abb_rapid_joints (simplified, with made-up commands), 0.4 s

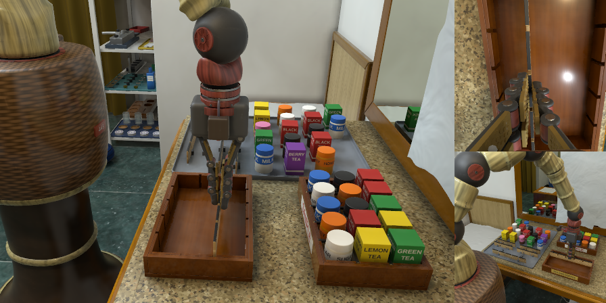R joints 29 34 30 84 0 32 55, 563 -292 77, 1 0 -100, -100 -10 -1, 3. Torso joints 263. Base. Camera 658 -889 459, -12 89 -44, 99 15 2
MoveAbsJ [28.8,33.8,29.6,84.0,0.2,32.0,55.4], v10, fine, tool0;
g_MoveTo 2.8;
Set_torso [262.6];
Set_base [0.0,0.0,0.0];

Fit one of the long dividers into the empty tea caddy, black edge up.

MoveAbsJ [28.9,35.9,30.3,82.9,0.2,30.2,55.3], v80, fine, tool0;
g_MoveTo 0.0;
Set_base [-0.1,0.1,0.0];
